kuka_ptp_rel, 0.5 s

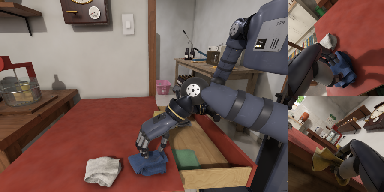R joints 5 20 -60 96 -82 -59 100, 483 -42 821, 80 1 -60, 60 1 80, 9, tips 15 36 124, 21 60 126, 4 59 125, -13 53 121, -27 55 109. L joints 31 32 -37 96 22 -72 36, 595 212 856, 1 0 -100, -100 0 -1, 29, tips 15 -25 124, 21 -69 125, 4 -69 125, -12 -69 122, -27 -71 109. Torso joints 733. Base. Camera 625 548 1161, -1 -94 -35, -100 2 -3

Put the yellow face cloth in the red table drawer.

R: PTP_REL {A1 -5.82, A2 3.13, A3 0.00, A4 10.01, A5 4.33, A6 -1.67, A7 -7.73}
R: GRIP(0.4)
R: SET_thumb({thumb_x -0.1, thumb_y 1.2, thumb_z -1.2})
R: SET_little({little_x -0.1, little_y -1.5, little_z 0.1})
L: GRIP(28.9)
